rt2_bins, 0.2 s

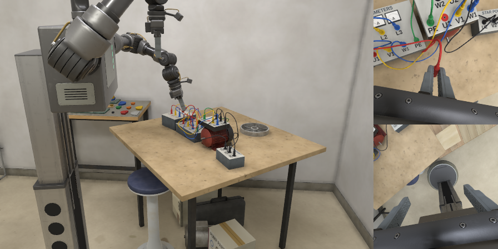R 312 54 583, 0 0 -100, 0 -100 0, 110. L 449 477 230, 33 -7 -94, -11 -99 3, 10. Base. Camera 303 -1136 709, 10 94 -34, 99 -10 0

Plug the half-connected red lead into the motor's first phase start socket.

0 128 128 128 128 128 128 0 145 122 142 126 100 129 255 128 128 128
